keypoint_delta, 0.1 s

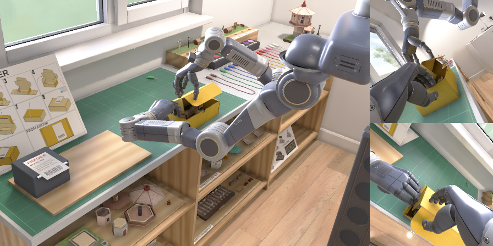R 53 674 1361, 13 98 -13, -82 18 54, 51, tips 15 17 125, 21 80 126, 4 87 125, -13 91 122, -27 92 108. L 12 747 1318, 41 66 62, -39 75 -54, 15, tips 15 -32 124, 21 -62 125, 3 -62 125, -12 -63 121, -28 -65 109. Base. Camera 1572, 3 50 86, 100 -6 0

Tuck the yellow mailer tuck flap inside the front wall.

R511506491443515543505492502t502525494i500487498m500491499r500490500l500494501 L502510502508493503496517487t500500500i500501501m501518492r500500500l500500500 B500500500
